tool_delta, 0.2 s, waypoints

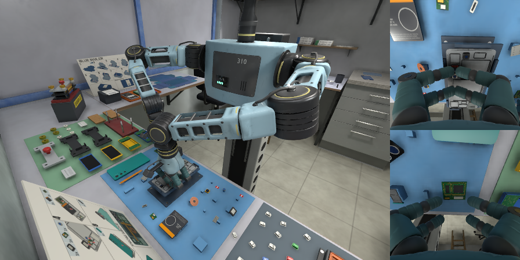R -146 490 670, 9 99 10, -78 1 63, 37, tips 19 -27 111, 19 26 111, -19 26 111, -19 -26 111. L -68 460 423, 6 100 6, -75 1 67, 1, tips 19 8 110, 19 -9 110, -19 -6 107, -19 6 107. Base. Camera 506, 0 52 86, 100 0 0

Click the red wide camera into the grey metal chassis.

R500500500500500500499t500500500i500500500m500500500r500500500 L501499509500500500499t500495496i500510493m500505496r500495496 B500500500
